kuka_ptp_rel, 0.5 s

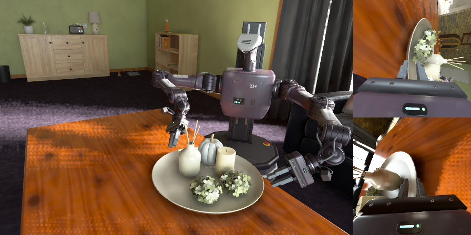R joints 109 79 -113 121 -35 -32 161, 588 -299 62, 83 3 -55, -37 -71 -59, 19. L joints 88 23 -88 33 -54 50 120, 732 114 59, 23 -84 -50, -7 -52 85, 22. Torso joints 184. Camera 1504 -36 555, -90 -24 -36, -27 96 3

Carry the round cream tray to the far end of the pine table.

R: PTP_REL {A1 -4.58, A2 -3.25, A3 -1.51, A4 -4.55, A5 7.57, A6 0.17, A7 -2.11}
L: PTP_REL {A1 -1.92, A2 -4.17, A3 -1.61, A4 -4.42, A5 3.01, A6 0.90, A7 0.62}
